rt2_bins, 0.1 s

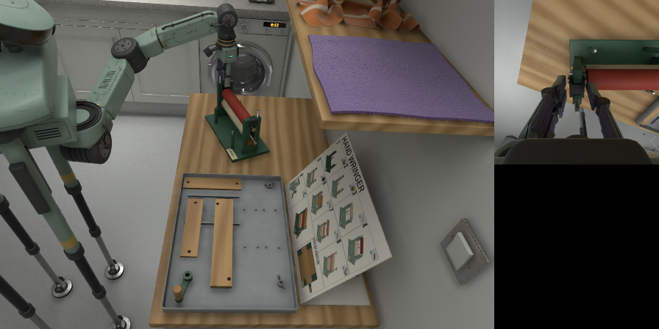R 740 275 187, -1 -1 -100, 9 -100 0, 35. Base. Camera 371 -829 890, 29 64 -71, 93 -35 7

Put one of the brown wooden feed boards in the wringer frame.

0 127 126 140 128 128 126 181 128 128 128
